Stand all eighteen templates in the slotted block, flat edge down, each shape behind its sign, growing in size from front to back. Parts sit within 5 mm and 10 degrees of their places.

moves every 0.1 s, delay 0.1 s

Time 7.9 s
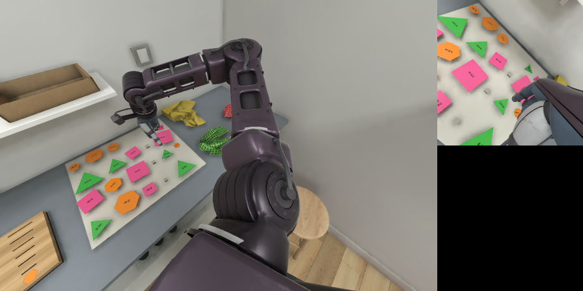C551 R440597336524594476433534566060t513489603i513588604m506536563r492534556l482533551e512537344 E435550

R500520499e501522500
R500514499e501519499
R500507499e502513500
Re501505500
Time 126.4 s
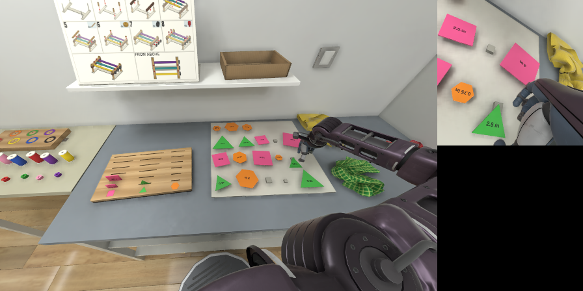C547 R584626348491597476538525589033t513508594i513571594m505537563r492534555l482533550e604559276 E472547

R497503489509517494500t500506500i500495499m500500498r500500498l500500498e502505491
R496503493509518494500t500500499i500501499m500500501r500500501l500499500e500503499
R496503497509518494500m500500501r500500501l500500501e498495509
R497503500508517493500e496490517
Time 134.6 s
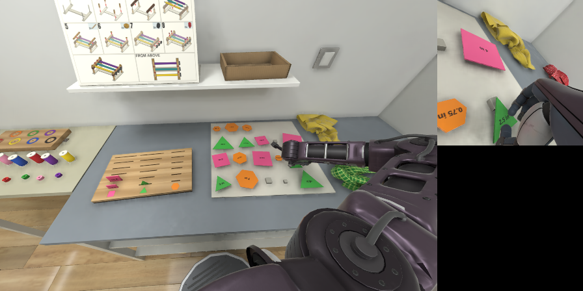C547 R583635347509599505586489549014t514520591i514557593m505537562r492534556l482533550e598558291 E472547

R502501502497506506500
R501501502498505505500t499497499
R501502501499503503500
R500505500
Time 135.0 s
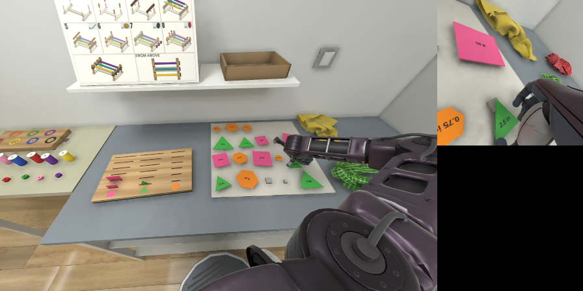C547 R584636348501600501591499542032t513509592i513570593m505537562r492534556l482533550e598558291 E472547

R500507499
R500508499
R499507500
R499505500
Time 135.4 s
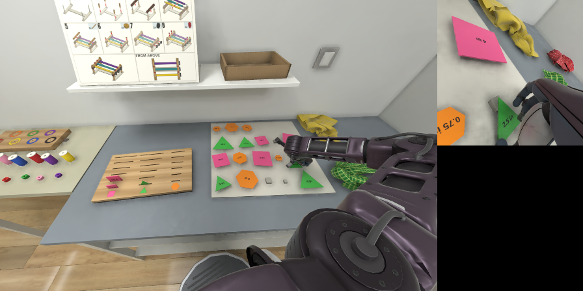C547 R584638348500600500591500541033t513508592i513570593m505537562r492534556l482533550e597558292 E472547

R498502499
R496500498
R494500497
R493500497
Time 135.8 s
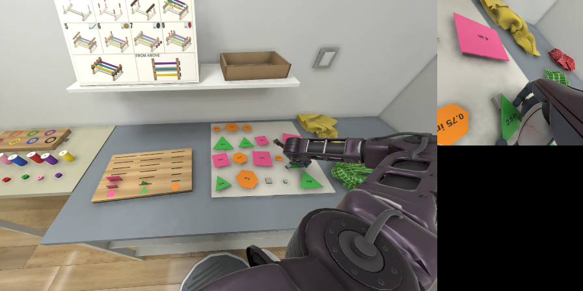C547 R584640348500600500591500541033t513508592i513570593m505537562r492534556l482533550e597558293 E472547

R493500497
R493499497
R493499496
R493499496
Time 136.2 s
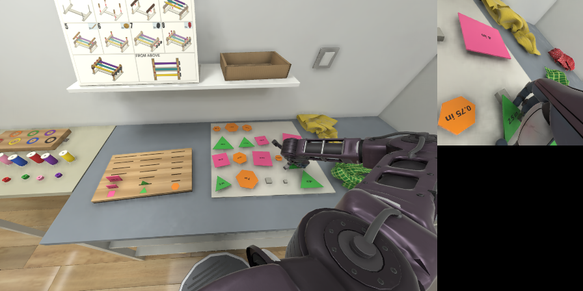C547 R581640347500600500591500541033t513508592i513570593m505537562r492534556l482533550e596558293 E472547

R494500497
hold
R499500500
R501499501
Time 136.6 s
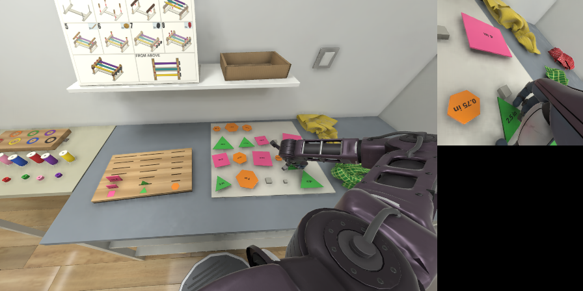C547 R579640346500600500591500541033t513508592i513570593m505537562r492534556l482533550e596559294 E472547

R501499501
hold
hold
R500499499500498500500
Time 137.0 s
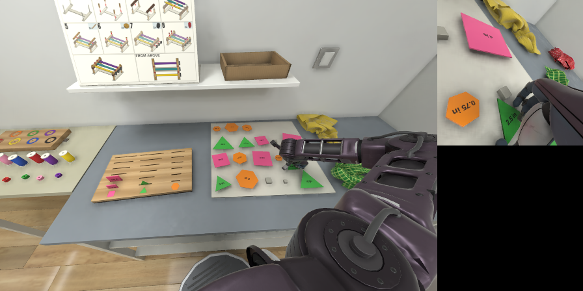C547 R580640346500600500591500541033t513508592i513570593m505537562r492534556l482533550e596559294 E472547

R500498498500494500500
R500498497500489500500
R499498496500487500500
R499499497500489500500
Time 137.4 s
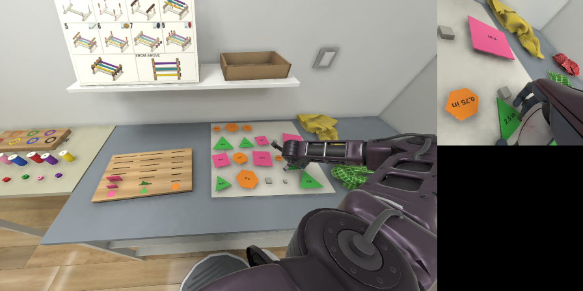C547 R580639345500600500586500550033t513508592i513570593m505537562r492534556l482533550e597558292 E472547

R499500498500492500500
hold
hold
hold
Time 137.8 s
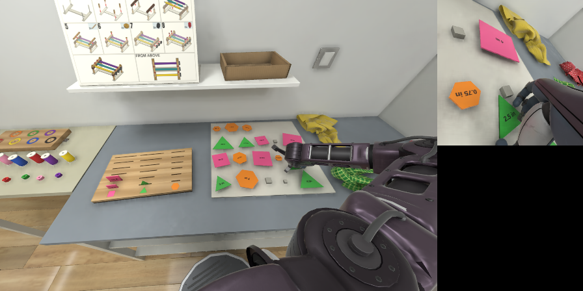C547 R580639345500600500581500558033t513508592i513570593m505537562r492534556l482533550e599557289 E472547

hold
hold
R500499500
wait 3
R499501500500499500500
R499502499
R499503499500499499500
R498503499
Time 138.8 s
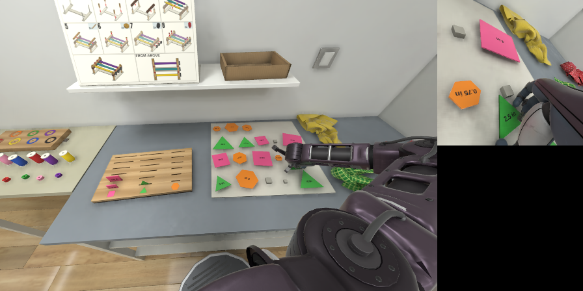C547 R580640345500600500581500559033t513508592i513570593m505537562r492534556l482533550e599557289 E472547

R499504500
R499499500i499501500
hold
hold
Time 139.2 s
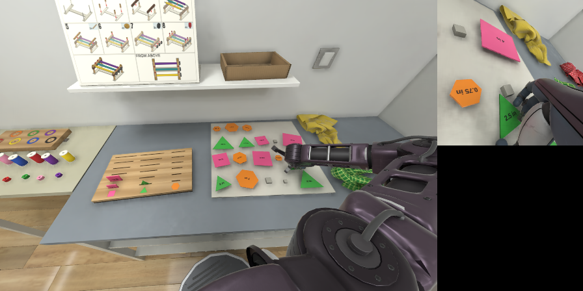C547 R580640345500600500581500559033t512508592i513571592m505537562r492534556l482533550e599558290 E472547

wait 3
R499500500
R499501500
R499502499
R499503499
Ri500499500
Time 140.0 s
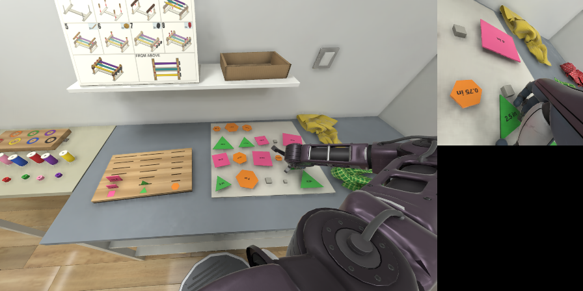C547 R580640345501600500581499559033t512508591i512571592m505537562r492534556l482533550e599558290 E472547

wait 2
Rt501500501
hold
Ri501499501
hold
Rt501503500i501494500
Rt500505499
Ri500495499
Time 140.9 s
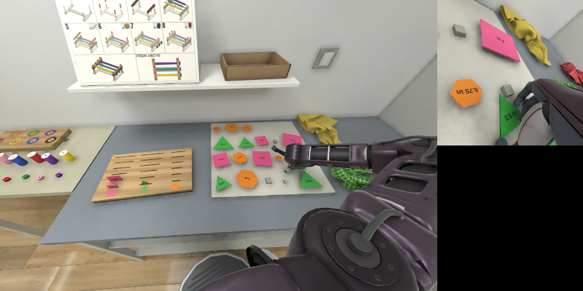C547 R580640345500600500581500559032t513509592i513570592m505537562r492534556l482533550e599558290 E472547

Rt500500501i500501500
Rt500502501i500497500m500500498r500500498l501500499
Rt500503501m500500497l501500498
Rr500500497
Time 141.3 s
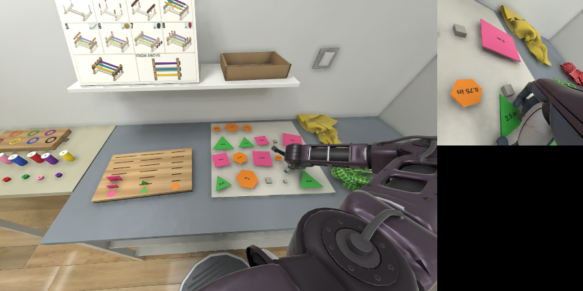C547 R580640345500600500581500559030t513510591i513569592m505537561r492534555l482533550e599558290 E472547

Rm500500497l500500498
Rt500503500r500500498l500500498
Rm500500497r500500498
R499503500
Rm500500497r500500498l500501498
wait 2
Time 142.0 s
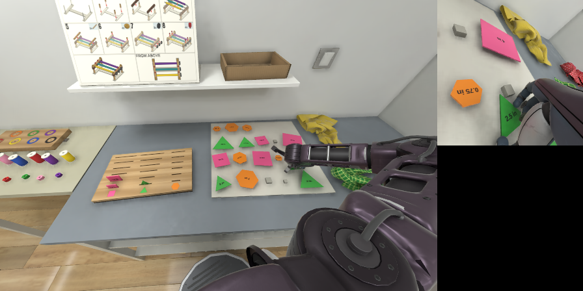C547 R580641345501600500581499559030t513510591i513569592m505537556r492533551l482534546e599558290 E472547

R499501500r500501499l500501499
R499499499
R498497499
R498495499t500506499i501494499r499501499
R498492500
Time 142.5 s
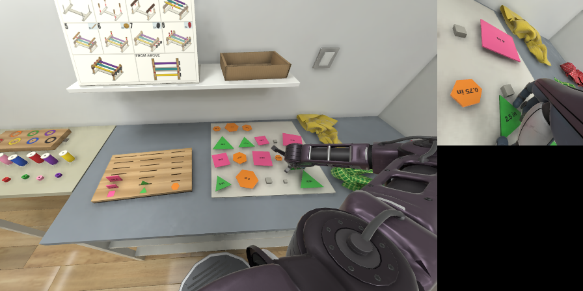C547 R580640345500600500581500559030t513510591i513568592m505537555r492534549l482535544e599558289 E472547

R499490500
R500490500
R501491500
hold
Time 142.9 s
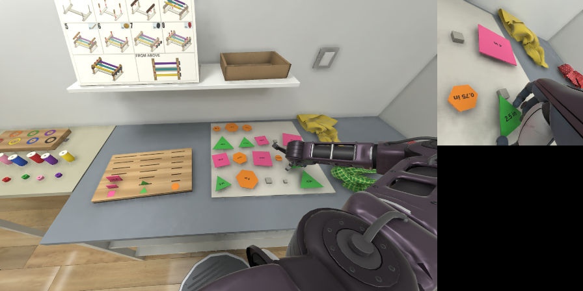C547 R580636345500600500581500559029t513511591i513568592m505537555r491535549l482535544e599557288 E472547

hold
hold
R500499504500503500500
R501499509501507500500
R503498516501511500500
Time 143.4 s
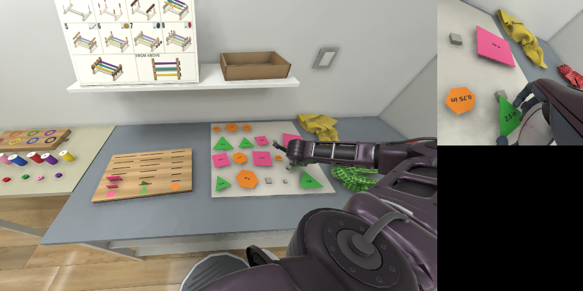C547 R580635345500600500581500558029t513511591i513568592m505537555r491535549l482535544e600557288 E472547

R503498520501514501500
R503498519501513500500
R502499513501510500500
R501502506
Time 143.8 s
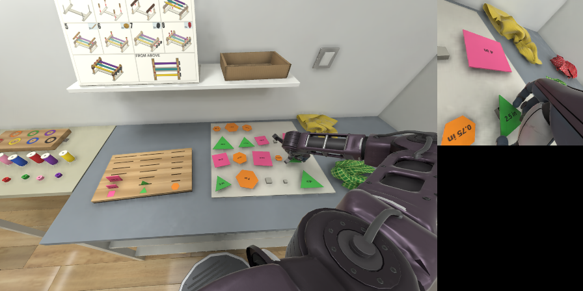C547 R582635352500600501590500544029t513511591i513569592m505537555r491535549l482535544e596558293 E472547

R500505502
R500506500
R500504499
hold
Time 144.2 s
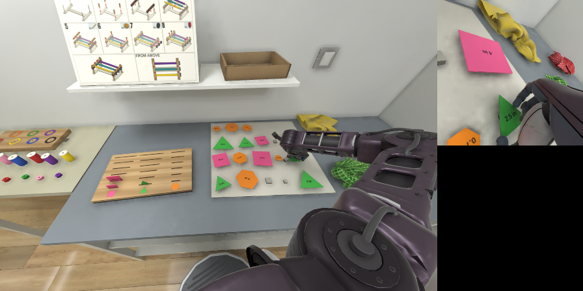C547 R582637354500600502592500540029t513511591i513569592m505537555r491535549l482535544e595559296 E472547

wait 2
R499500500t500503499i501497499
Rt501500500i500499500
Rt500498500i500502503
Rt500496502i499503505
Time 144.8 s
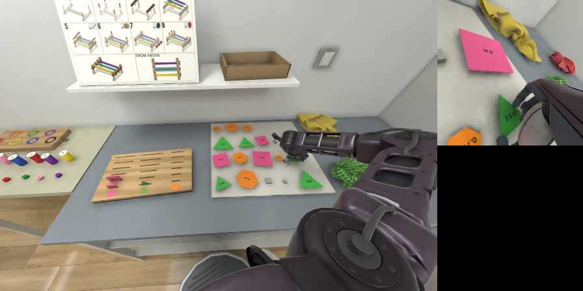C547 R582637354500600502592500540029t513511591i513569592m505537555r491535549l482535544e595559296 E472547

Rt500495503i500503503m500500501r500500501l500500501
R499498499t499496503i500501500m500500503r500499502
R499495499t499498501m500500505r500499504l500500502
R500491500i500501499m500500505r500499504l501498504
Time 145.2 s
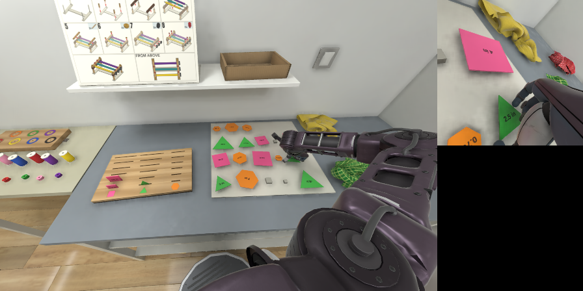C547 R582637354500600502592500540036t513506594i513571596m505537556r491534550l481535545e595559296 E472547

R500485500m500500504r500500504l500499503
R499480499m500500503r500500502
R499485499r500500502l500500501
R499493499l501499502
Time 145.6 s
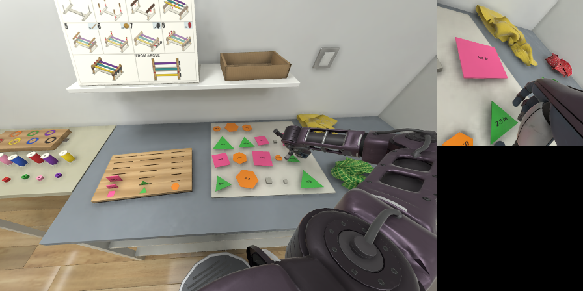C547 R582631354500600502592500540036t512506594i513572595m505537562r491534554l481534548e596558294 E472547

hold
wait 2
Rt500500501i500501501m500500501
Rt501497505i501505506m500500510
Rt501492509i503511509m499508527
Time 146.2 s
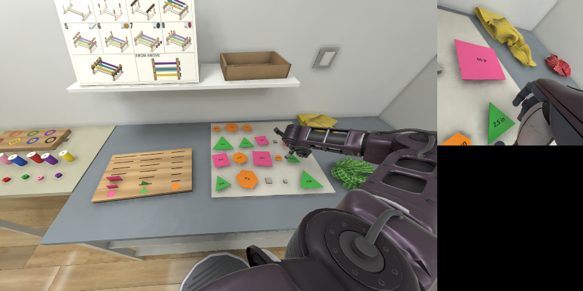C547 R582630354500600502592500540036t512506594i513573595m505537562r491534555l482533550e596557293 E472547

Rt501487508i505513507m499531539
Rt502487504i505508504m500551532
Rt500493501i504503501m501540516
Rt499497500i503502500m501524502
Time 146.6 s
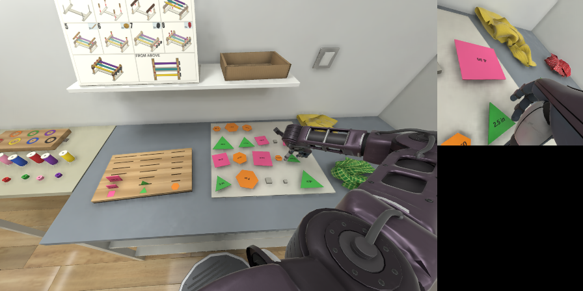C547 R582630354500600502592500540069t514493603i517587604m504563603r491534555l482533550e596557293 E472547

Rt498498500m501510499
hold
Ri500501500
Rt500508501i500495501m500494500
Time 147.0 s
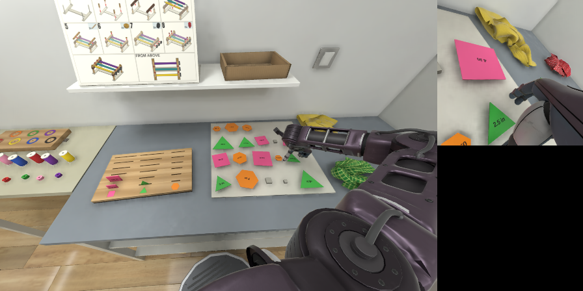C547 R582630354500600502592500540081t512489603i520589604m505589605r491534555l482533550e596557293 E472547

R499499500500498500500t500512501i500484501m500487500
R500499501500495500500t500515501m500487500
R500499501499491501500t500513500i500488500m500487500
R501499501499488502500t500509500i500499500
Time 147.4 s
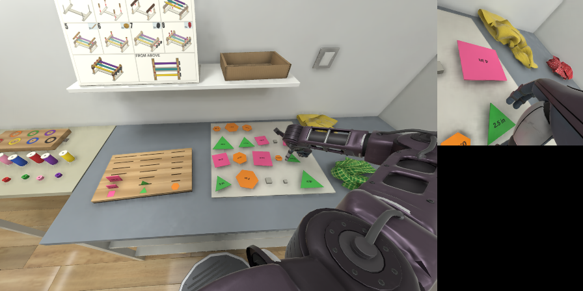C547 R583630354500600501590500544061t512502604i520574605m505576605r491534555l482533550e597557293 E472547

R501499502498484502500i500496500m500497500r500500499l500500499
R501499502498482502500t500504500i500496500m500497500r501500500l500501500
R501499502498481502500t500504500i500495500m500496500r501500500l500501500
R501499502498481502500t500502500i500499500m500499500r500500501l500500501
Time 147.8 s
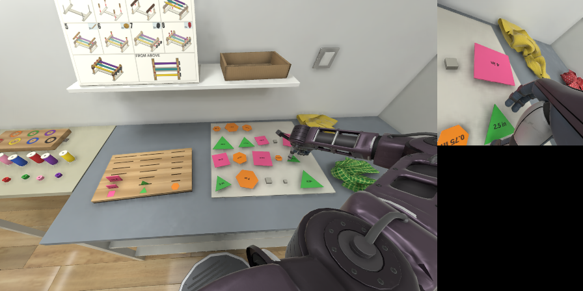C547 R583630355497600498578504562047t512510604i520570605m505570605r492534555l482533550e599556289 E472547

R501499503498481502500t500506500i500497500m500497500r499500499l500500499
R501499503498482502500t500501500i500499500m500499500r499500500l500499500
R501499502497482502500t500506500i500496500m500496500r500500498l500500499
R501499502497482502500t500498500i500499500m500499500r500500501l500500501e502500493
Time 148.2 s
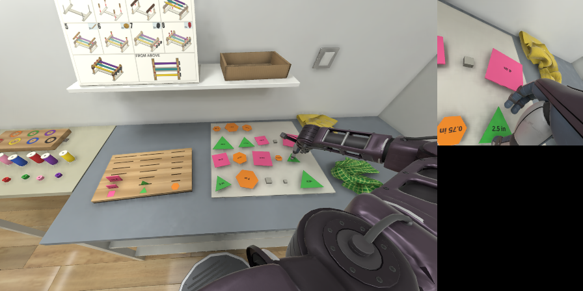C547 R583630356495600494559508580041t512514604i520567605m505567605r491534555l482533550e601555285 E472547

R501499503497481502500t500498500
R500500503497481501500r500500501
R500500503497481501500
R500500502497482501500
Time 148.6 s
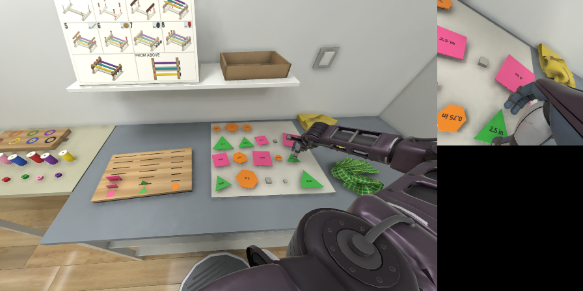C547 R584630357495599488537513592041t512512604i520566605m505566605r492534556l482533551e602555283 E472547

R501501502497483500500
R501503502497485500500
R500503502498488500500
R499503501499492500500
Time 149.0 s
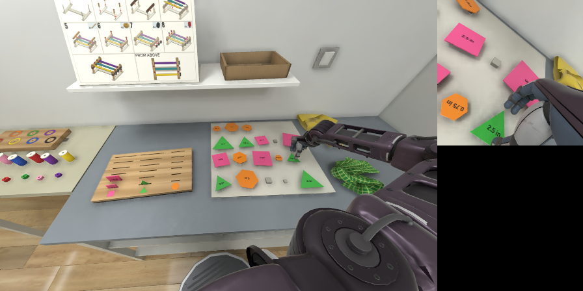C547 R585630358498599483515517597041t512512604i520566605m505566605r492534556l482533551e601555284 E472547

hold
hold
R499500499
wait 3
R499504500
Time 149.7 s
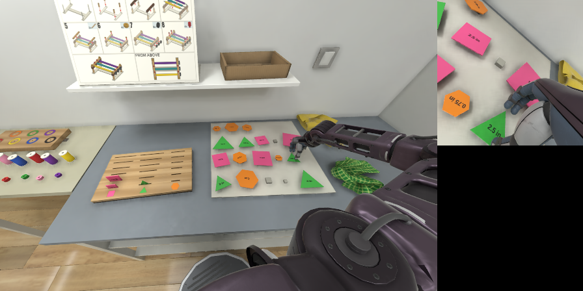C547 R585631358499598483510517598041t512512604i520566605m505566605r492534556l482533551e601555284 E472547

R498508500499500501500
R498510500
R499508499
R499506499
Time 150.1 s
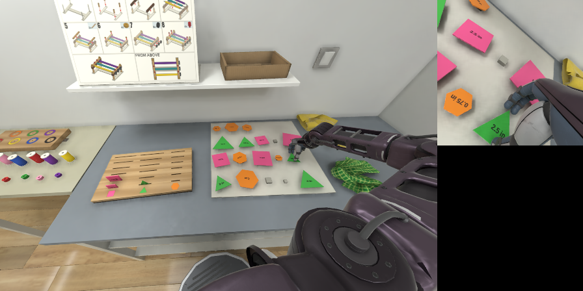C547 R585634358498598482510519598041t512512604i520566605m505566605r492534556l482533551e600555286 E472547

R499504499
hold
hold
Rt500505500i500495500m500495500
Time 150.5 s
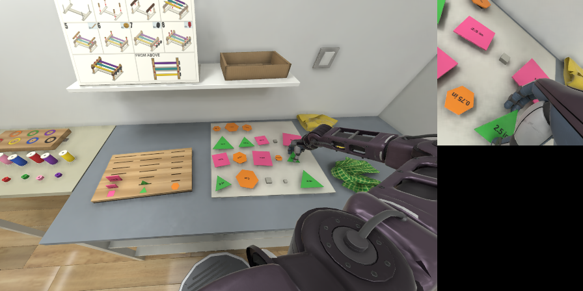C547 R585636358498598482510518598041t512512604i520566605m505566605r492534556l482533551e600555286 E472547

R499500498499501499500
R498500497498501500500t500505500i500495500m500495500
R498499497497501500500t500499500i500495500m500495500
R498499497497500500500t501502500i500499500m500499500l501500499
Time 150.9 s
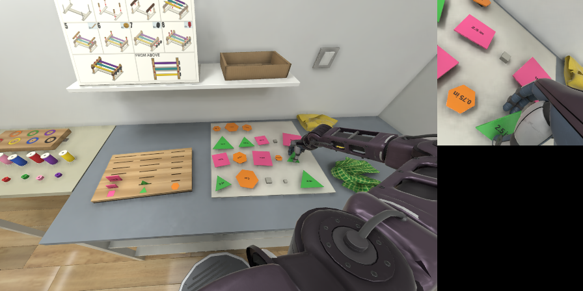C547 R584636357498598480511520597033t512516605i520561605m505561605r492534556l482533551e600555286 E472547

R498499497496500500500t501507499i500497499m500497499r500500499
R499499498496500501500t501511498i499496499m500497499r500500497l501500498
R499500498496500501500t500504500i500498500m500498500r500501500l500499500
Rt500501500r500500501l500500501
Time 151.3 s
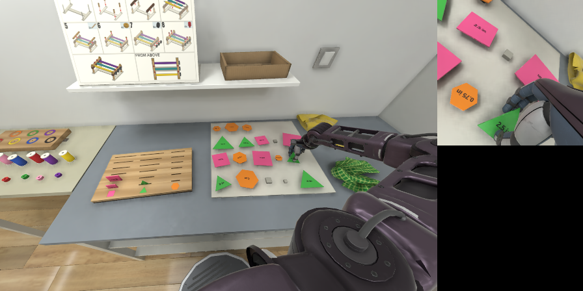C547 R584635356497597475511525596022t513522604i520557604m505557604r492534554l482533549e600555287 E472547

Rt500503500i500499500m500499500r500501500l500500499
Rt500504499r500500498
Rt500506499i500497499m500497499
Rt500498501i500501501m500501501r500500501l500500501
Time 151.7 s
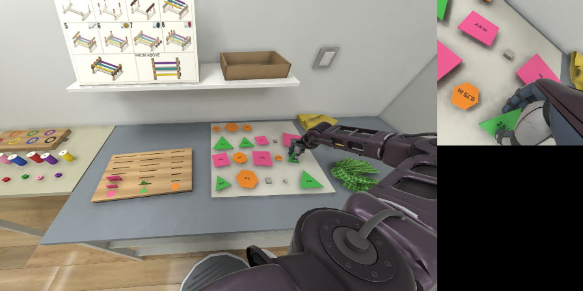C547 R584636356497596474511526596020t513523604i520556605m505556604r492534554l482533548e600556288 E472547

hold
Rt500496501
R500499500496500500500t500499500i500495500m500495500r500500501
R501499501491500500500
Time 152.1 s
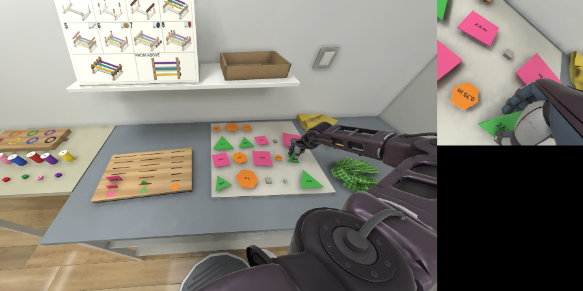C547 R584636356497596473511527596024t513521605i520557606m505557605r492534555l482533550e600556287 E472547

R501499503487500501500t500501500i500494500m500495500
R500499504486500501500i500494500m500500499
R499499503489500501500i500494500m500501500
R499500501i500494500m500501500
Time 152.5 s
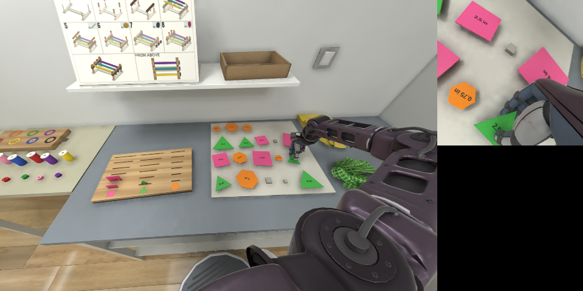C547 R585635356496590457510543590018t513521605i520550606m505553605r492534555l482533550e596557293 E472547

R500499500t500505499i500498499m500498500
R500498500t500510498i499497498m500495499r500500498l500500499
R500496500t501514496i498494497m500493497l501500498
R499495499t501512496m500494497r500500497
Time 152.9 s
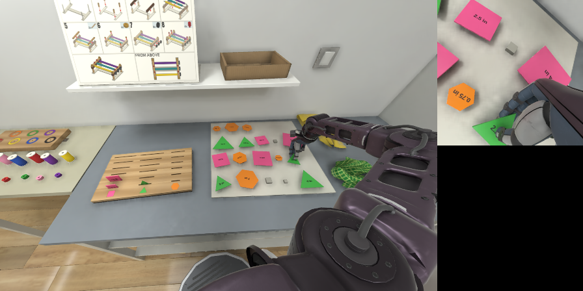C547 R585635357495589455510545589009t513527604i520547605m505551605r492534554l482533549e595558295 E472547

R499495498t500505499m500497499l501500498
Rm499497500r500500498l500500498
R499497498t500503499i500495498r500500498l500500498
R499497497t501506498m500497499r500500498l500500498
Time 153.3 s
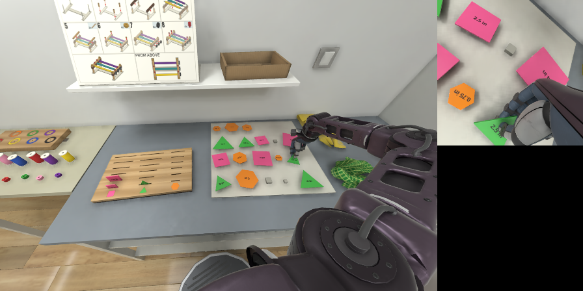C547 R585634357495589455510545589001t513532603i519545604m505547604r492534552l482533547e595557295 E472547

R499493494t501507498i499494499m500496499r500500498
R498489492r500500498l500501498
R498484492t500508498i499494498r500500498
R498481496t501509497i499494497m500496498r500501498
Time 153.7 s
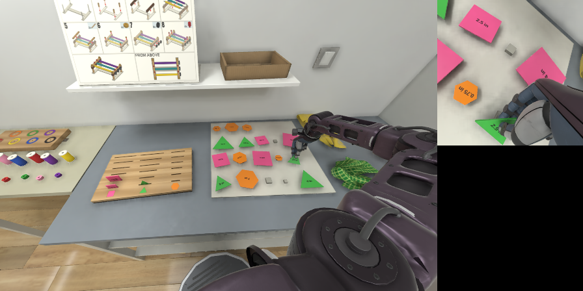C547 R585631354495589455510545589000t513532603i519543605m505545604r492534549l482534545e597556292 E472547

R499483498t501510497i499494498l500501499
hold
R500497500499500500500r499501499l500501499
Rt501511496i498493497m499495498
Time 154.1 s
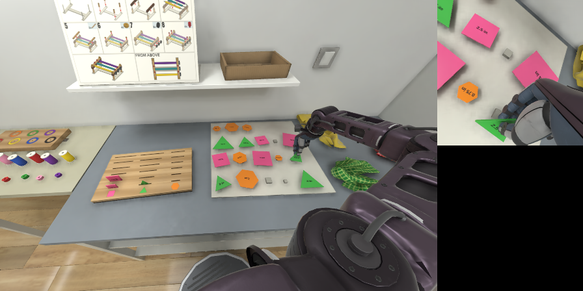C547 R585625354495589455510545589000t513532603i520542605m505545603r492535548l482535543e598555290 E472547

hold
R497500499t501509497i499494498m500496499r500501499
R491499498t501507498i499496499m500497499
R482498497501499499500t501505499m500498500
